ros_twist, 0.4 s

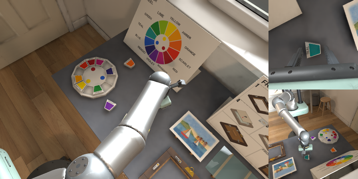R 750 -64 39, 19 -7 -98, -34 -94 0, 58. Camera 457 -178 771, 29 30 -91, 76 -65 3

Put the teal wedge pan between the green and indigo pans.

twist: {linear: {x: 0.000, y: -0.001, z: -0.032}, angular: {x: 0.00, y: 0.00, z: 0.00}}
gripper: {position: 0.058}
